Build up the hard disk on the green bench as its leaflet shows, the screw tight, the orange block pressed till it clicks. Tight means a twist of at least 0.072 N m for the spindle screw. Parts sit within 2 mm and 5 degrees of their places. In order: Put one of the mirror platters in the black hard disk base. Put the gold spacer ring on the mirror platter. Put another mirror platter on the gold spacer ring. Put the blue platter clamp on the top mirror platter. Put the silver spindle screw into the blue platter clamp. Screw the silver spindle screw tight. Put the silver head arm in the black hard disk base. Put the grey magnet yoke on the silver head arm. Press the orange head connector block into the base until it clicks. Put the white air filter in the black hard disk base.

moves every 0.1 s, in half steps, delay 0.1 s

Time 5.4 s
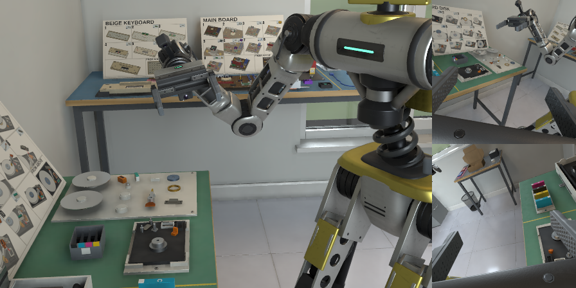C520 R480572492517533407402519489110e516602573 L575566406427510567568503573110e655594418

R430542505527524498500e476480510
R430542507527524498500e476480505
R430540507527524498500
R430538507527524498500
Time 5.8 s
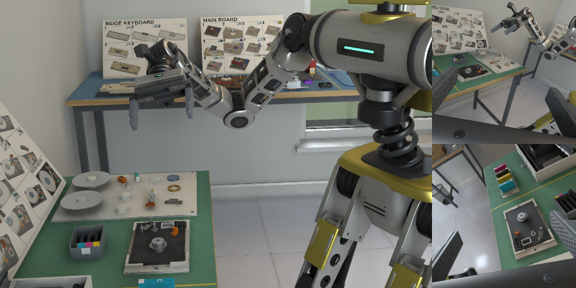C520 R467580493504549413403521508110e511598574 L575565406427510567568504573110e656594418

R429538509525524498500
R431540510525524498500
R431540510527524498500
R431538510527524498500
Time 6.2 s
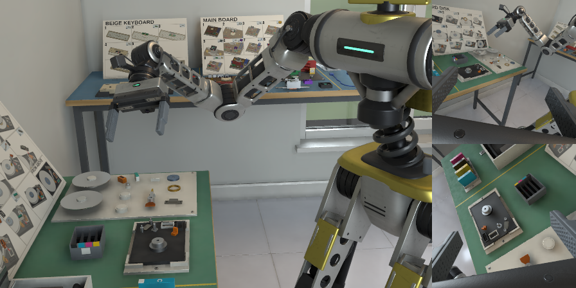C520 R450590495489567427407519531110e503591574 L575566406427510567568503573110e656594418

R431538510527524498500
R433538510527524498500e469484471
R433538510527524498500e471486466
R433540510527524498500
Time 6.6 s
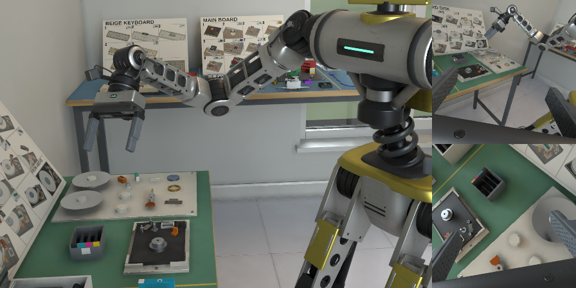C520 R435598497479581445414512550110e496587568 L575566406427510567568503573110e656594418

R433544510526524500500
R437550510526522500500
R449558509522520499500
R461562505515514500500
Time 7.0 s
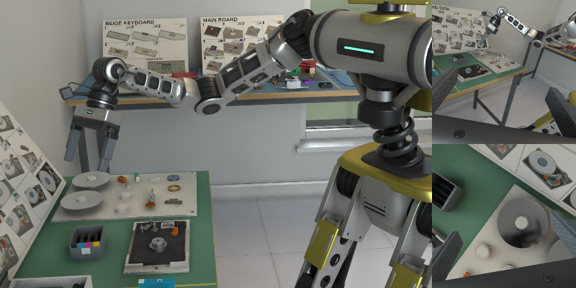C520 R421609500473590465424502565110e491584560 L575566406427510567568503573110e656594418

R480560502
R496552500502502501500
R502532501
R500512500
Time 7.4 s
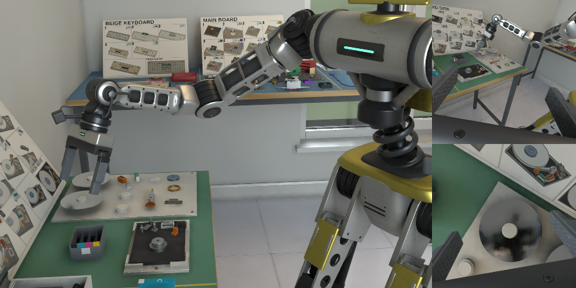C520 R419620500471591469426500568110e492586558 L575566406427510567568503573110e656594418

hold
hold
R499516502500500500492
R497530503
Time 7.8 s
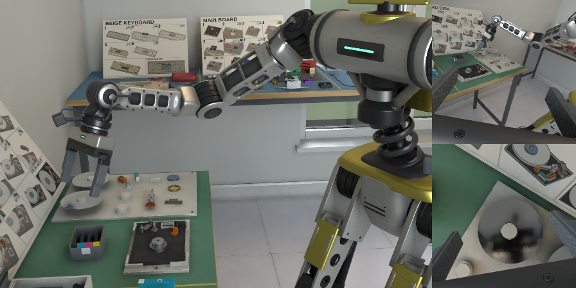C520 R418621500471591469426500568102e492586558 L575566406427510567568503573110e656594418

R497534503
R499528502
R500518500
R500508500
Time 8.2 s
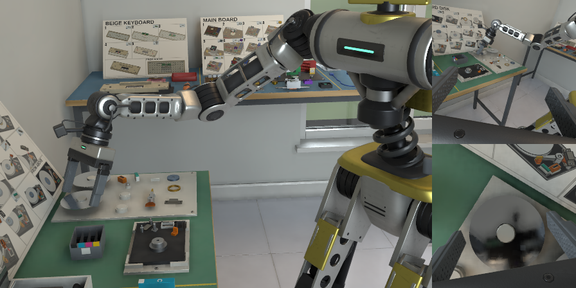C520 R418627501471591469426500568102e493587558 L575566406427510567568503573110e656594418

hold
hold
R500500500500500500485
hold
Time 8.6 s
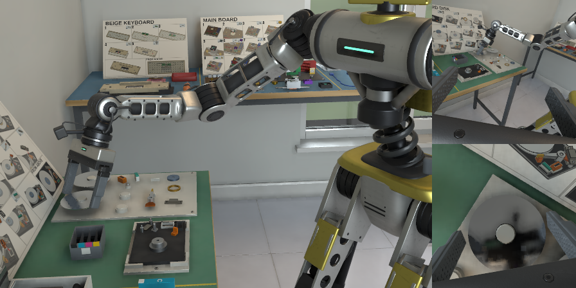C520 R418628501471591469426500568101e493588558 L575566406427510567568503573110e656594418

hold
hold
R500500500500500500492
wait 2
R500478500e497498497
R503456497e494494498
R519450480
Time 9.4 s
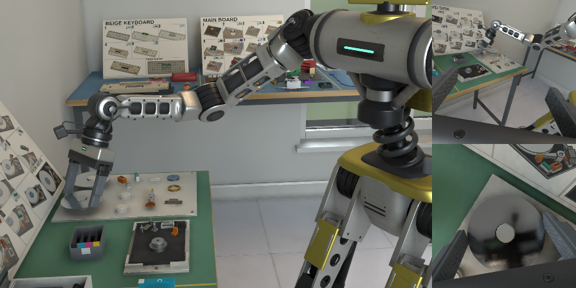C520 R418624501471591469426500568094e492587558 L575566406427510567568503573110e655594418

R538460462500498500500
R559476443
R573492431501496498500
R577500426501496498500
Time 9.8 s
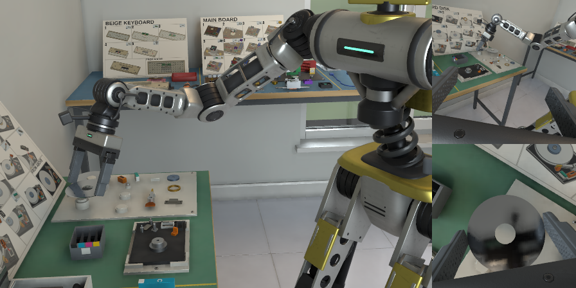C520 R428617491471590469426500567094e493589556 L575566406427510567568503573110e656594418

R578502424498496499500e515526465
R578502424498496499500
R579500423500496500500
R579500423500496500500
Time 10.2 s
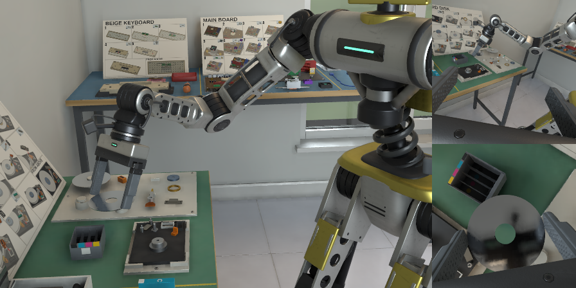C520 R443617477472590467424500565094e496593550 L575566406427510567568503573110e656594418

R578500424500494500500
R575500425e503504458
R571504430500496500500e503502458
R552522450e511508470
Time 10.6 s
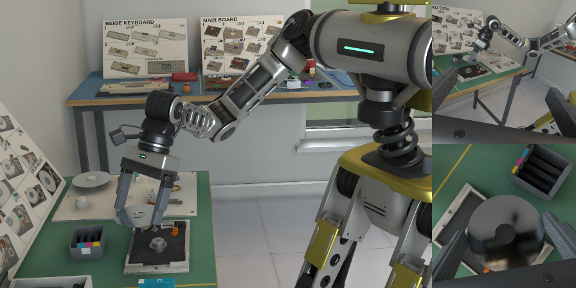C520 R459617460473590467422500562094e497595541 L575566406427510567568503573110e656594418

R530536471
R513528490
R503510497
R500500500
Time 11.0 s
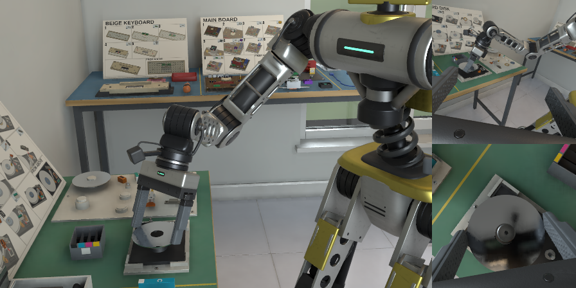C520 R467623452474591467421500561094e500597536 L575566406427510567568503573110e656594418

hold
R500500500
R499510502
R501520503
R501518503
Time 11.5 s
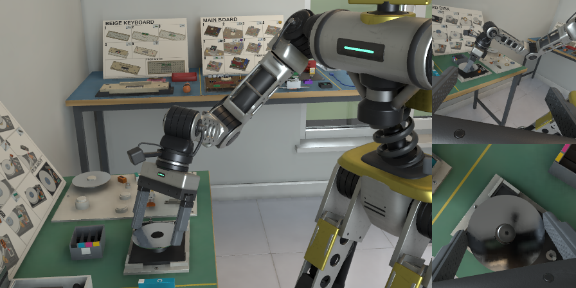C520 R467624453474591467421500561094e500598537 L575566406427510567568503573110e656594418

R500512500
R500514500
R500516500
R500510500
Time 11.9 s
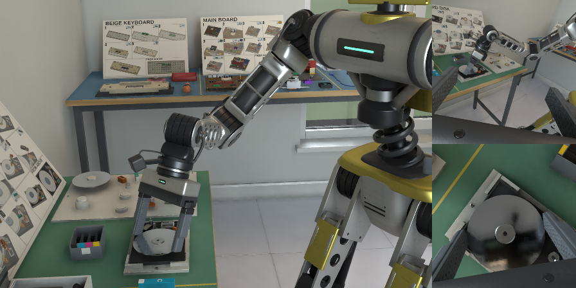C520 R467628453474591467421500561094e501599538 L575566406427510567568503573110e656594418

hold
hold
R500502500501500498510
R500502500501500498507
R500500500500500500500
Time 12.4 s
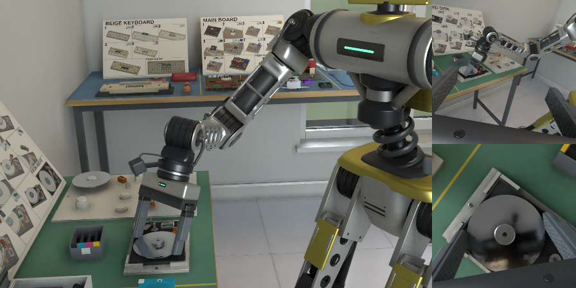C520 R467628453474591467421500561104e501599538 L575566406427510567568503573110e656594418

hold
R500486500
R500464500
R500448515500502500500
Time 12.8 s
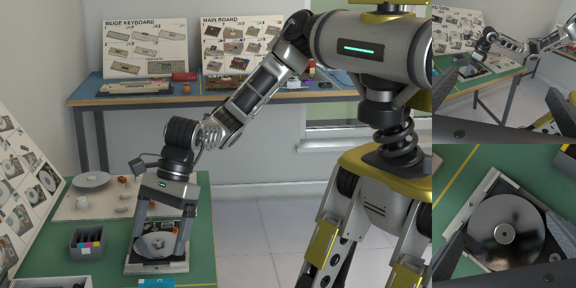C520 R467628453474591467421500561101e501599537 L575566406427510567568503573110e656594418

R499450543500508500500e474478535
R499466574501516498486
R501486596501520498500
R500498607501522498486
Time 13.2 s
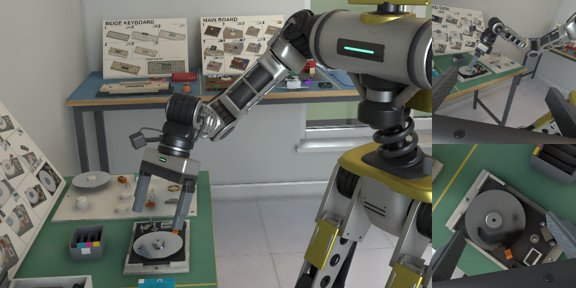C520 R467618462472591469425500566089e497595544 L575566406427510567568503573110e655594418

R501500611501522498500
R501502611503522499485
R501502611503524499500
R501502611502524496488
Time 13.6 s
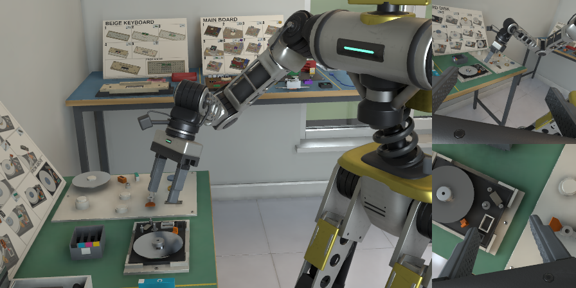C520 R468617488467591475439500579060e502593570 L575565406427510567568503573110e655594418

R501502611502522496500
R501502611503522499496e542458596
R499506608503522499500
R501518585501518498500
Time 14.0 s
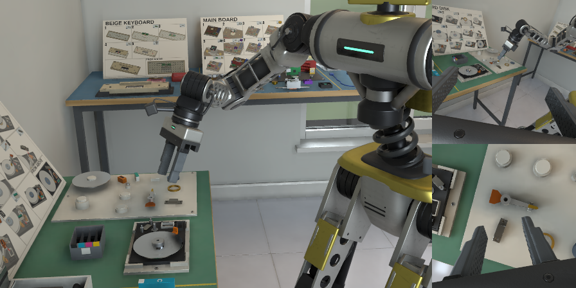C520 R468618512465592481453500588044e511584591 L575565406427510567568504573110e655594418

R501536548501510498500
R500538522502504501500
R499520508502502501500
hold
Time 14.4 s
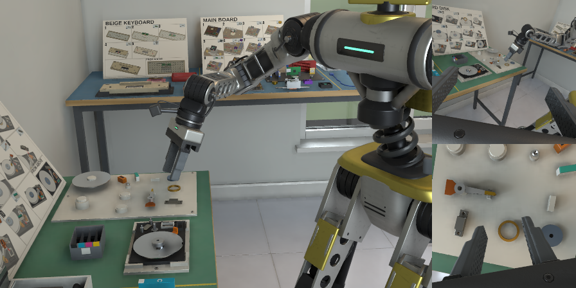C520 R468624522464592484459500591044e516581597 L575566406427510567568503573110e656594418

hold
hold
R501514498500500500494
R502528501
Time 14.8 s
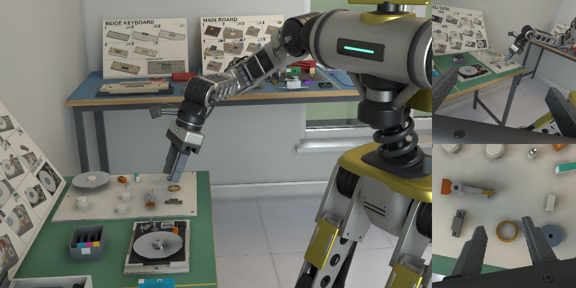C520 R468625522464592484460500591038e516581597 L575566406427510567568503573110e656594418

R502532501
R502526501
R500516500
R500508500
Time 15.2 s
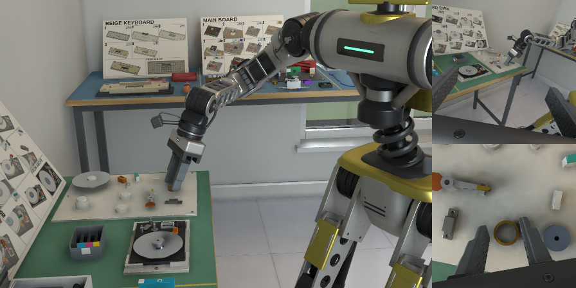C520 R468631522464592484460500591038e518583596 L575566406427510567568503573110e656594418

hold
hold
R498500499500500500486
hold
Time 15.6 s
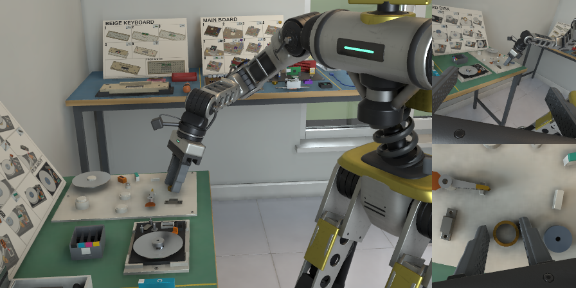C520 R468631522464592484460500591031e518583596 L575566406427510567568503573110e656594418

R500500500
hold
R500500500500500500493
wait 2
R500478500
R500458500
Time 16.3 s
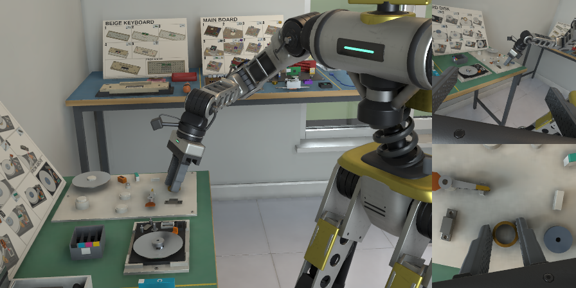C520 R468629522464592484460500591031e517583596 L575566406427510567568503573110e656594418

R500446496
R501448483500496500500
R499460452500488500500
R499476421500482500500
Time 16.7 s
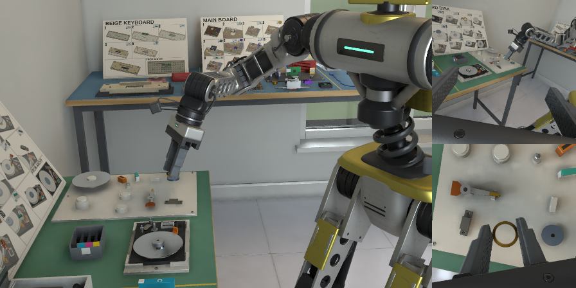C520 R468619517465592483456500590031e512582593 L575565406427510567568504573110e656594418

R498488403500478500500
R498496397498476499500
R499500395498474499500
R501500396500474500500
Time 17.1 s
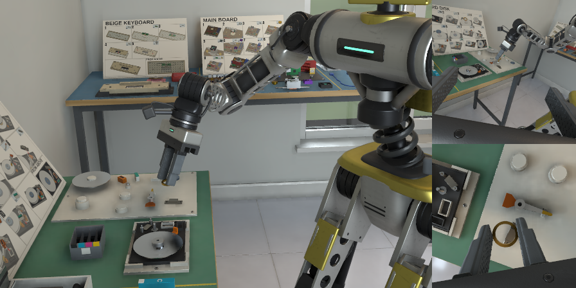C520 R468617498468592478443500582031e505590579 L575566406427510567568503573110e656594418

R501500396499476502500
R499500395499476502500
R499500395498474499500
R498500397498476499500
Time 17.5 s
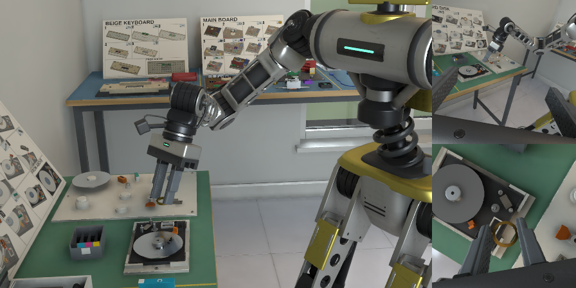C520 R468618472474592472426500568031e497594553 L575566406427510567568503573110e656594418

R499502400498476499500e491498414
R501508407499478502500
R501526437499484502500
R500538470
